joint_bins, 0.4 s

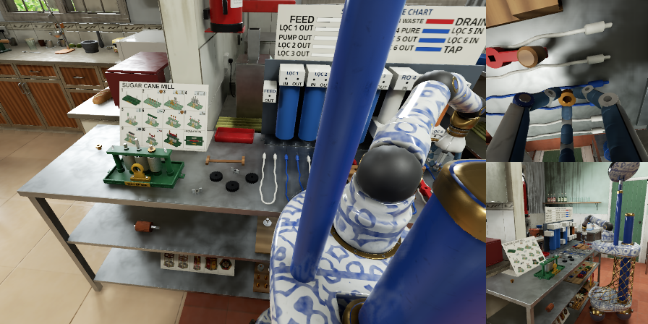R joints 31 72 -34 52 35 64 -19, 507 -439 53, 0 -1 -100, 77 -64 1, 22, tips 0 -18 146, 16 10 146, -18 10 146. Torso joints 581. Base. Camera -345 244 649, 80 8 -59, 10 -99 0

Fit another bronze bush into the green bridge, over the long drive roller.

125 112 119 128 127 146 128 13 128 128 128 128 128 128 129 128 128 128 128 128 128
